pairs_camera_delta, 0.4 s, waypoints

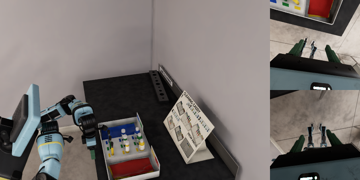R -408 362 1333, 1 85 53, 26 51 -82, 75. L -232 335 1372, 1 85 52, 25 50 -83, 75. Base. Camera 1216, -2 -85 -53

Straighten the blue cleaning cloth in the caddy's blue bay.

R: position x=+0 y=+0 z=+0 grip=-14 | L: position x=+0 y=+0 z=+0 rotation rx=+0.1 ry=+0.0 rz=+0.0 grip=-14
